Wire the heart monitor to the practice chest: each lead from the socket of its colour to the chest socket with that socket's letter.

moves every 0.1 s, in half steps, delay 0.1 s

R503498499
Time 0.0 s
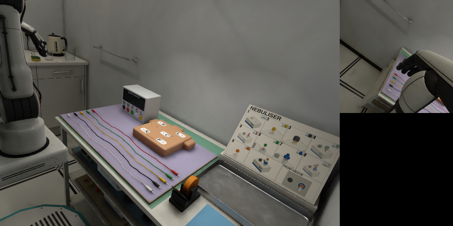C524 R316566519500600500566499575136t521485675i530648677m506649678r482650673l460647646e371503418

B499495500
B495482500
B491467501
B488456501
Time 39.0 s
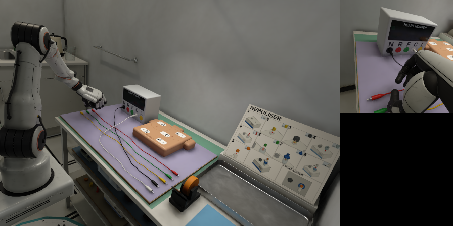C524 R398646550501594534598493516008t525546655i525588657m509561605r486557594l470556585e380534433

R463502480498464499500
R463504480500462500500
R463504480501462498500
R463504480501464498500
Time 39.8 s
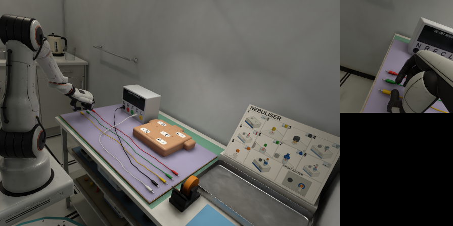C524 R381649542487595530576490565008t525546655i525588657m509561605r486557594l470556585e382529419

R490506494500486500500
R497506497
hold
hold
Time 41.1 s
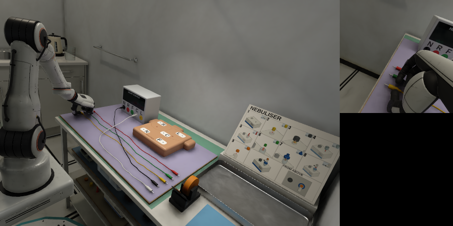C524 R380657545484595528568490572008t525546655i525588657m509561605r486557594l470556585e382531424

hold
hold
R501504498t500503500i500497500
Rt500505500i501495500
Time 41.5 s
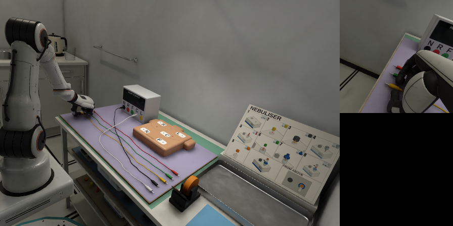C524 R380658545484595529568489572007t525546655i525587657m509561605r486557594l470556585e382531425

hold
Ri500495500
Rt500503500i500495500
hold
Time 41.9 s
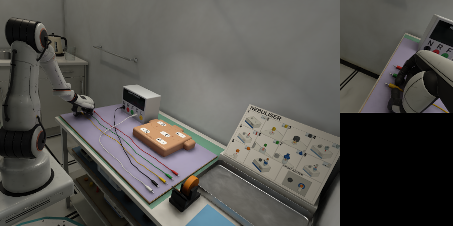C524 R380658545485594529568489572001t525550655i526583656m509561605r486557594l470556585e382531425

Rt500503500i501495500
Rt500499500i500501500
Rt500501499i500499499m500501499r500500499l500500499
Rt500503498i500498498m500500496r500500496l501500496
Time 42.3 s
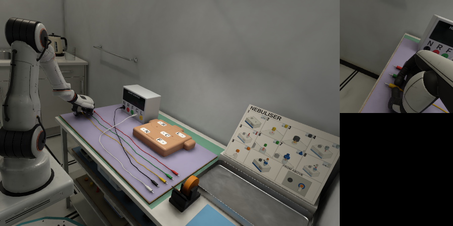C524 R380658545485594529568489572000t525552655i526579657m509561605r486557594l470556585e382531425

Rm500499495
Ri500497499m500500495r500500496l501501496
Rm500500495r500500496l501501496
Rm500500496r500500496
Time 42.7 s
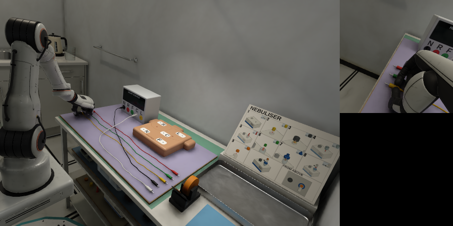C524 R380658545485594529568489572000t525552654i526579656m509561600r486557590l470556581e382531425

Rm500500496r500501496l500501497
R502502496m500500496r500501496l500501497
R502496496
R502488496m500501497r499502498l500501498
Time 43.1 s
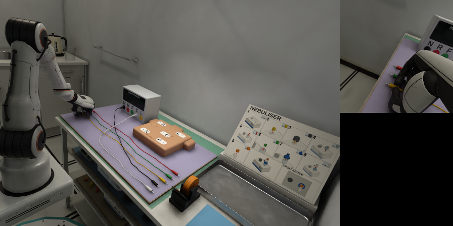C524 R380658545485594529568489572000t525552654i526579656m509562595r486557584l470558576e382531425

R503478497499502502500i500497499
R508470497499504502500t500501500i500498500m500501500
R520466493499510502500m500500502r500501501l501499502
R534466490499518502500m500500503r500500502
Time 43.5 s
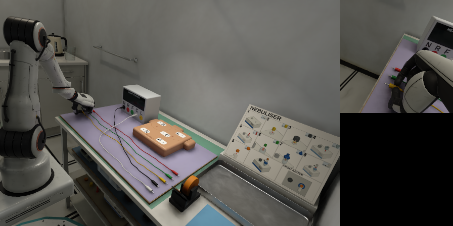C524 R381654545484595529569490571000t525552654i526579656m509563592r486559582l469559575e382530422

R547470487500526504500t500503499m500500503r500500502l501499502
R554478485500532506500
R559484483500534506500
R561490484498536504500i501497498r500500501
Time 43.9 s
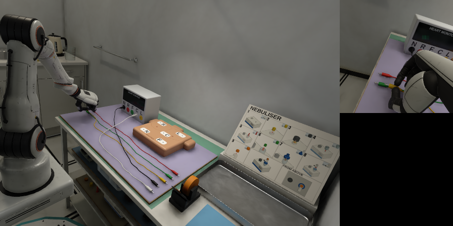C524 R390648542487594531582493557000t524552654i526579657m509562596r486559585l470557577e383529418

R563492485498536504500i501496498r499500500
R561496484500536506500t501503499m500500499r500501499l500500499
R563498483500536506500t501504498m500500498r500501498
R563498485498534504500m500501497r500501497l500501498
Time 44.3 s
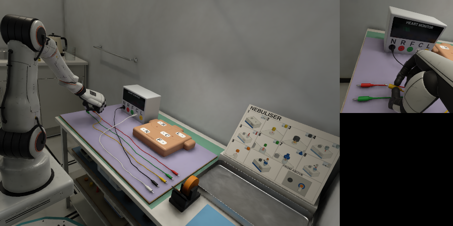C524 R404646539491594534594497533000t524552655i526579657m509562596r486559585l470557577e385529418

R563498485498536504500m500501497
R561498482500536504500l501501498
R561498482500534504500l501500499
R563500483498536504500t500503499l501500500
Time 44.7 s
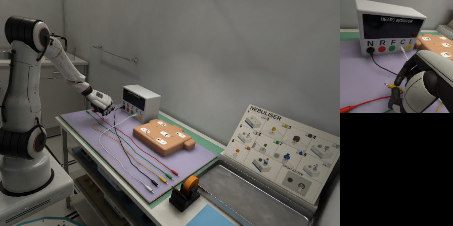C524 R418646536496593536600502507000t525552655i526579657m509564592r486560582l469558575e386529420

R562500487498536504500m500499501
R563498485500536506500t500504498
R561498484500534506500m500500499
R563498485498534504500
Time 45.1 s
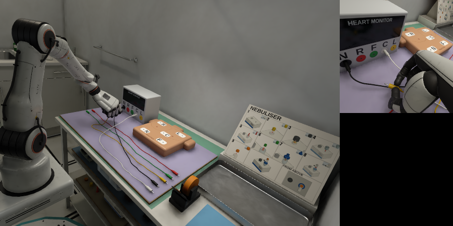C524 R431646533501593536598506480000t525552655i526578657m509563593r486560582l470558575e389531425

R563500485498536504500r500501499
R561502484500536504500
R561502484500534504500
R562502487500534504500
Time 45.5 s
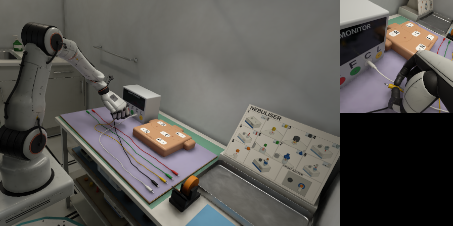C524 R445647529506594534589510455000t525552655i526579657m509563591r486560582l470558575e392533430

R555504486498532504500
R544506488498526504500
R532508491498520504500
R520508493499512502500
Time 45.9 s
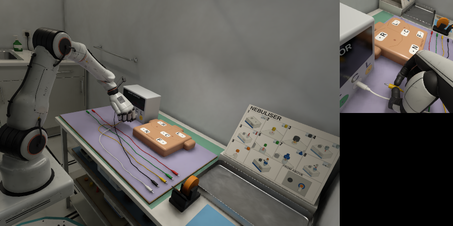C524 R457648527511594532575513436000t525552655i526579657m509563591r486560582l470558575e397536436

R509506495500506500500
R502500496501502498500t500503499
Rt500502499i500497499m500500502r500499501
Rm500499503r500499502l500499502
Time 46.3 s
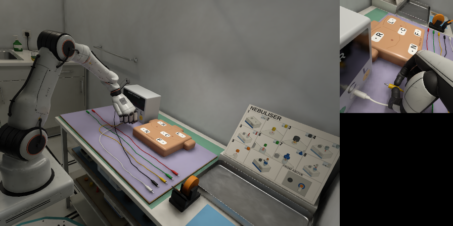C524 R460650526512594531571514431000t525552655i526578657m509563591r486560582l470558575e399538438

R502498501t500503499i500497498m500499504r500499503
R510498508500502500500t501506498i501495497m500500502r500500501
R520496519t501508497i501493496m500501499r499501498l501501499
R528496527500504500500m500501497r499501497l501501497
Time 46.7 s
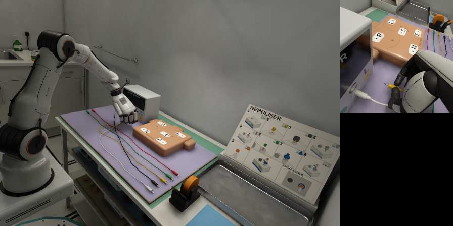C524 R461649527512594531571514431000t525552655i526578657m509562595r486559584l469557576e399538439

R532498528i502492496m500501496r500501497
R527498524502502501500t501509496i502491496m500501497r500501497l500501498
R520498519502502501500t501511495i502490495
R514496514t502512494i502488493m500500499
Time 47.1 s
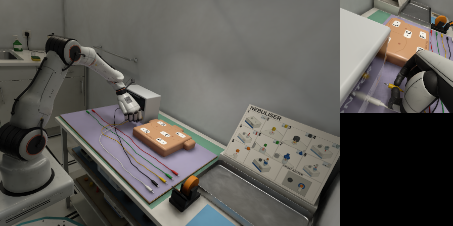C524 R467649533512594530569514429000t525552655i527578657m509564591r486560581l469559573e402542445

R511498509t501508496i501492496m500500498l500500499
R508498506
R507498505m500500499
R507498505
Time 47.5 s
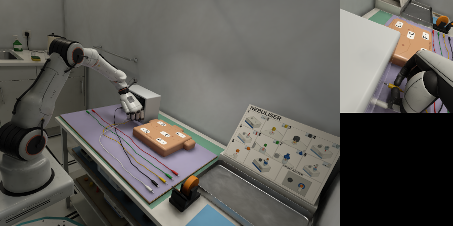C524 R470649536512594531569514429000t525552655i526578657m509564589r486561580l468559572e404544447

R507498505
R506498502t501509496i502492495
Rt501511495i502490494
Rt501512494i502488493
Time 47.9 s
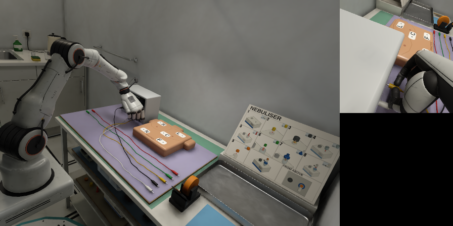C524 R471649537513594531569514429000t525552655i526578657m509564589r486561580l468559572e404545448

Rt502514493i502487492
Rt502512494i503488493
Rt502516492i503485491
R501498498t503519490i504482489
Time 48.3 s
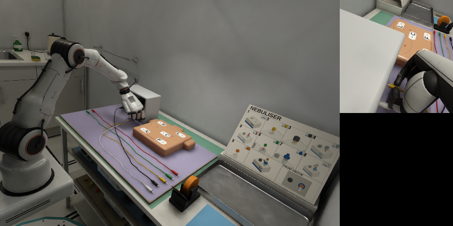C524 R471649537513594531569514429000t525552655i527578657m509564589r486561580l468559572e404545448

R502498501t503522488i504480487
R504498502t504524486i505478485
R507498503t504525485i505477484
R507498505
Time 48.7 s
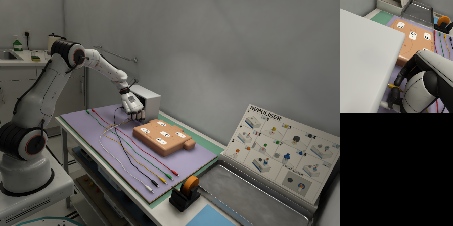C524 R471649538513594531569514429000t525552655i526578657m509564589r486561580l468559572e404546448

R508496506
R508496506
R510496508
R510496508
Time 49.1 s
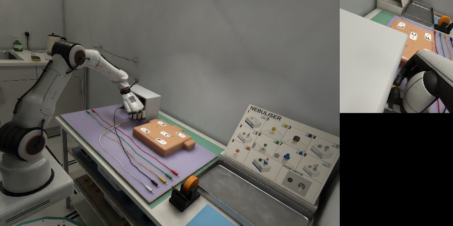C524 R472649538513594531569514429000t524553655i526578657m509564589r486561580l468559572e405546449

R510496508
R508496508
hold
R508494506
hold
